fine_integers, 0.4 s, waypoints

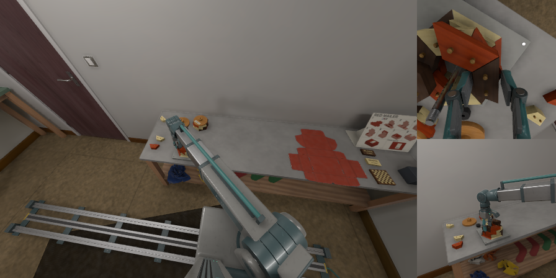R 553 455 88, 0 0 -100, -50 86 0, 42. Base. Camera 28 180 898, 60 8 -80, 14 -99 0
55266,45492,8790,-8162,30289,-5,4189,0,0,0

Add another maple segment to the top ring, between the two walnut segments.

56122,46618,12790,-8202,30319,-73,5086,0,-1,0
